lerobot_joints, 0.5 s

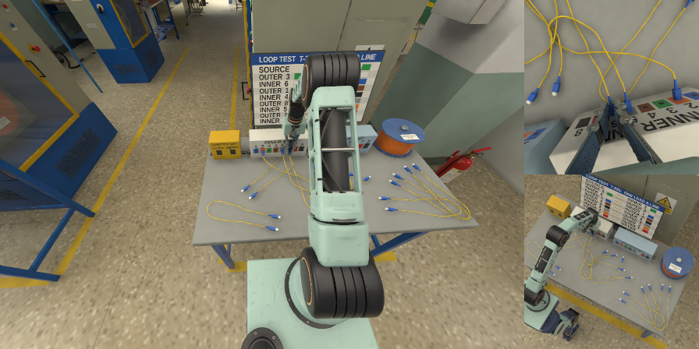R joints 2 51 -4 77 4 50 -7, 633 -44 74, 2 0 -100, -2 100 0, 12. Torso joints 422. Base. Camera -5 131 701, 61 -3 -79, -5 -100 0
{"j1.pos": 2.0, "j2.pos": 51.5, "j3.pos": -3.6, "j4.pos": 77.1, "j5.pos": 3.7, "j6.pos": 50.3, "j7.pos": -7.4, "grip.pos": 8, "t1.pos": 421.8, "forward.pos": 0.0, "left.pos": 0.0, "turn_left.pos": 0.0}

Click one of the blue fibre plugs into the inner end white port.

{"j1.pos": 2.0, "j2.pos": 51.5, "j3.pos": -3.6, "j4.pos": 77.1, "j5.pos": 3.7, "j6.pos": 50.2, "j7.pos": -7.4, "grip.pos": 19, "t1.pos": 421.9, "forward.pos": -0.2, "left.pos": -0.1, "turn_left.pos": 0.0}
